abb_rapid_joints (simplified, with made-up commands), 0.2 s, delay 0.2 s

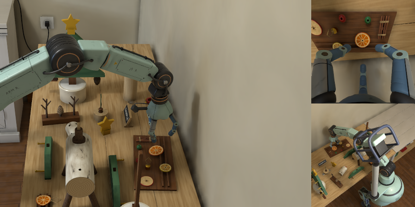R joints -13 47 61 -4 58 -39, 625 142 102, 8 0 -100, 59 81 4, 67, tips 0 -42 147, 36 21 147, -36 21 147. Torso joints 210. Base. Camera 312 -1148 1147, 18 80 -57, 98 -16 8
MoveAbsJ [-13.0,46.7,60.8,-4.1,58.3,-38.9], v10, fine, tool0;
g_MoveTo 66.9;
Set_thumb [0.0,-41.7,146.6];
Set_index [35.7,20.8,146.7];
Set_middle [-35.8,20.8,146.7];
Set_torso [210.4];
Set_base [0.0,0.0,0.0];

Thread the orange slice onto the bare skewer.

MoveAbsJ [-13.5,46.1,73.4,-9.0,39.9,-34.1], v300, fine, tool0;
g_MoveTo 67.0;
Set_thumb [0.0,-42.2,146.8];
Set_index [35.8,21.1,146.9];
Set_middle [-35.8,21.1,146.9];
Set_base [-0.1,-0.1,0.0];
